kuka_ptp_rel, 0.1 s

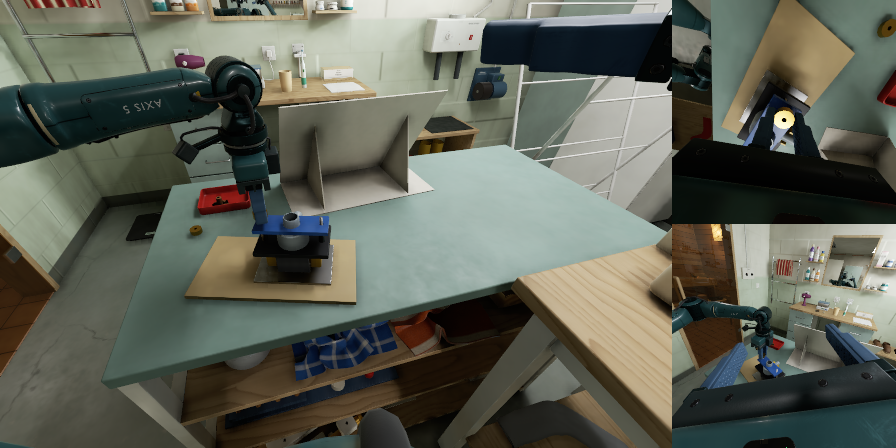R joints 69 31 -7 138 -107 84 13, 361 -93 438, 63 78 -7, 75 -58 32, 110. L joints 104 41 -97 91 -79 93 165, 497 203 141, 0 0 -100, 90 43 0, 25. Torso joints 357. Base. Camera 114 12 437, 77 11 -62, 14 -99 0

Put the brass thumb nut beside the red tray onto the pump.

L: PTP_REL {A1 -0.32, A2 0.07, A3 -0.12, A4 0.13, A5 -0.25, A6 -0.34, A7 0.02}
L: GRIP(0.0)
